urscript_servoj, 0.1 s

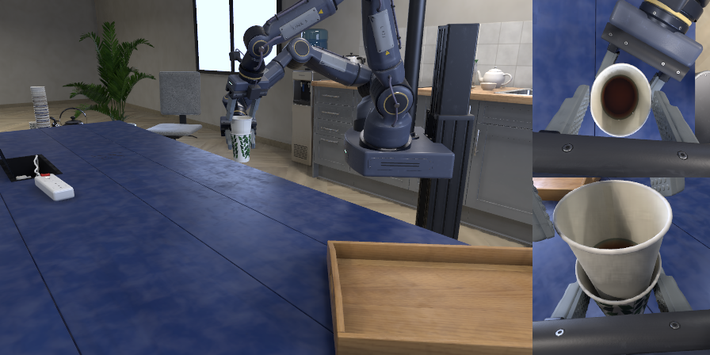R joints -25 78 5 56 52 56 68, 498 283 906, -26 87 -43, 96 29 0, 58. L joints 6 17 -9 98 9 49 108, 498 280 993, 28 -33 -90, -76 -66 0, 65. Torso joints 497. Camera 261 1496 1172, 13 -95 -29, -99 -13 -1
servoj([-0.4407, 1.3574, 0.0844, 0.9723, 0.9146, 0.9713, 1.1904]) # right
rq_move(121) # right
servoj([0.1077, 0.3051, -0.1644, 1.7062, 0.1608, 0.8588, 1.8872]) # left
rq_move(104) # left
set_torso([0.497])

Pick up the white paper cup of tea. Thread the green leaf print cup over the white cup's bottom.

servoj([-0.4538, 1.3232, 0.0813, 0.9763, 0.9087, 0.9848, 1.2249]) # right
rq_move(123) # right
rq_move(107) # left
